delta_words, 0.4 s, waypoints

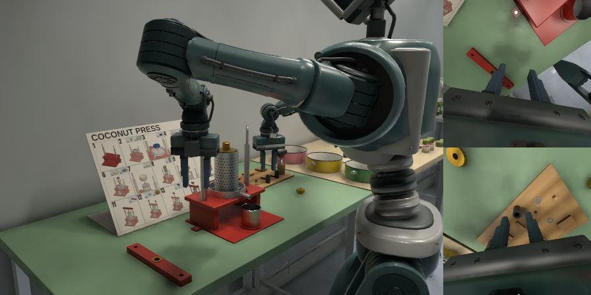R 172 418 1398, 0 100 0, -97 0 -26, 30. L -64 310 914, 0 100 0, 99 0 -16, 41. Base. Camera 485, 0 24 97, 100 0 0

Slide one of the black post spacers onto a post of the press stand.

R right 0 L left 41 down 49 near 42 ccw 39 open 5 B500500500
